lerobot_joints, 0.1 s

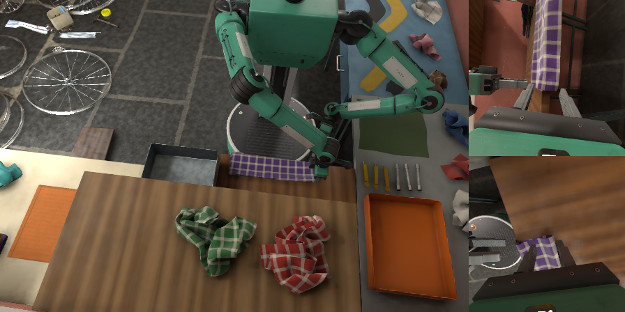R joints 99 -15 -125 68 -66 60 -15, 560 182 45, 1 1 -100, 100 -2 1, 43. L joints 58 56 -124 130 -50 -71 23, 436 184 5, 90 -32 -29, -27 10 -96, 54. Torso joints 583. Base. Camera 1162 -67 1277, -46 -7 -88, -13 99 -1
{"right_j1.pos": 99.1, "right_j2.pos": -15.1, "right_j3.pos": -124.6, "right_j4.pos": 68.4, "right_j5.pos": -65.9, "right_j6.pos": 59.6, "right_j7.pos": -14.8, "right_grip.pos": 39, "left_j1.pos": 58.0, "left_j2.pos": 55.7, "left_j3.pos": -124.0, "left_j4.pos": 130.1, "left_j5.pos": -49.8, "left_j6.pos": -70.9, "left_j7.pos": 22.8, "left_grip.pos": 49, "t1.pos": 582.7, "forward.pos": 0.0, "left.pos": 0.0, "turn_left.pos": 0.0}

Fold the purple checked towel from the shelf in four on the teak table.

{"right_j1.pos": 96.8, "right_j2.pos": -14.7, "right_j3.pos": -123.6, "right_j4.pos": 67.2, "right_j5.pos": -68.6, "right_j6.pos": 60.4, "right_j7.pos": -14.6, "right_grip.pos": 39, "left_j1.pos": 58.0, "left_j2.pos": 55.6, "left_j3.pos": -124.0, "left_j4.pos": 130.1, "left_j5.pos": -49.8, "left_j6.pos": -70.9, "left_j7.pos": 22.8, "left_grip.pos": 49, "t1.pos": 582.7, "forward.pos": -0.1, "left.pos": 0.0, "turn_left.pos": 0.0}
